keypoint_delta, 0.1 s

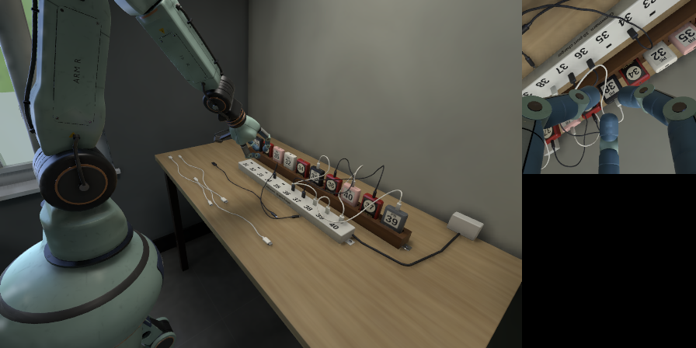R 4 330 776, 43 79 43, 32 -58 75, 20, tips 0 -18 147, 15 9 147, -16 9 146. Base. Camera 556, 2 48 88, 100 -3 0

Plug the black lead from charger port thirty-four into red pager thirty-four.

R504503499501499501494506497t500500500i501500500m500500500
